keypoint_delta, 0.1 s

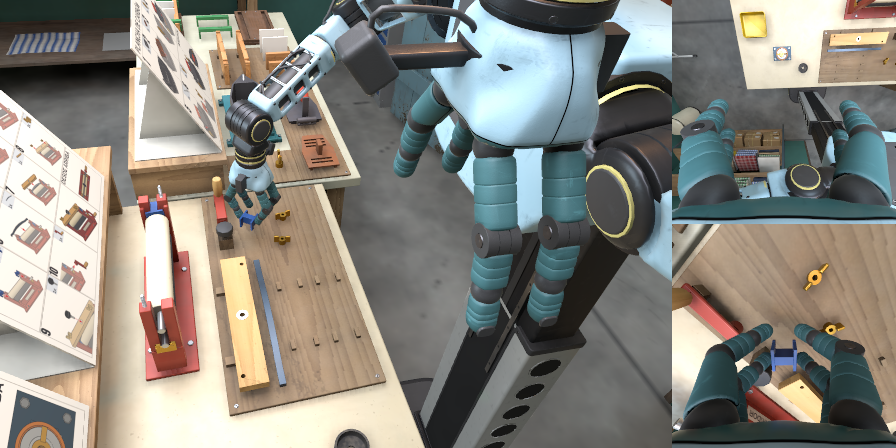R -122 761 820, -1 100 1, 93 1 -36, 21, tips 19 -19 131, 19 18 131, -19 21 132, -19 -21 132. L 98 217 234, 0 100 0, -22 0 98, 112, tips 19 66 131, 19 -66 131, -19 -66 131, -19 66 131. Base. Camera 1636, 5 69 72, 100 -7 0

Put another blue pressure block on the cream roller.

R490454463500499505503499490t499500500i500500501m500494499r500506498 L500500500 B500500500
